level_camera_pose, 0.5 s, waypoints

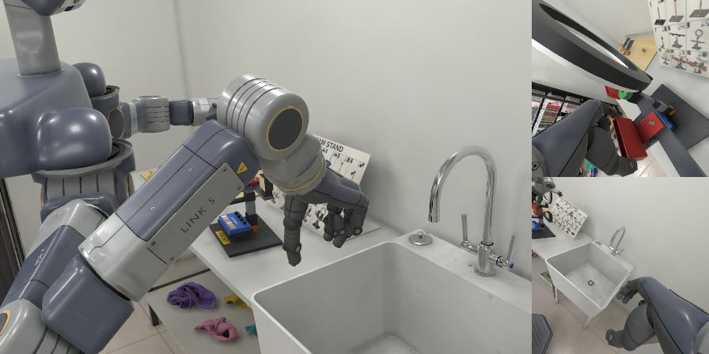R 38 333 618, -12 98 13, 75 0 66, 55, tips 15 12 124, 23 82 126, 6 82 125, -10 40 66, -22 39 59. L -123 557 1539, -30 95 -11, 35 0 -94, 51, tips 15 -3 124, 15 -93 126, 6 -45 62, -10 -43 56, -22 -42 51. Base. Camera 828, -3 36 93, 100 8 0
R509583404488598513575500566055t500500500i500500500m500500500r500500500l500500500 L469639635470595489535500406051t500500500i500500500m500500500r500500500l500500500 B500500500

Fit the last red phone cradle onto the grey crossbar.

Rl500500499 L469640635470595489535500406035t501484500i500514501
